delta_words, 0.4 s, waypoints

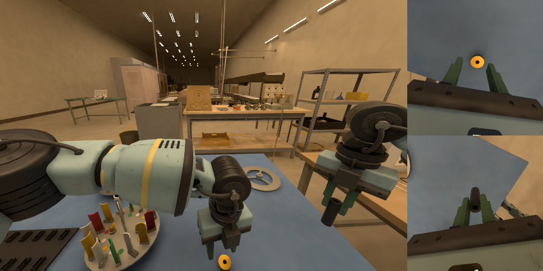R 315 271 247, -1 100 0, 60 1 -80, 21. L 44 378 214, -1 100 0, 96 1 26, 48. Base. Camera 432, 0 35 94, 100 0 0

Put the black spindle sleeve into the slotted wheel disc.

R right 8 down 6 away 1 tipaway 0 close 20 L right 2 down 12 ccw 2 tipright 1 B500500500
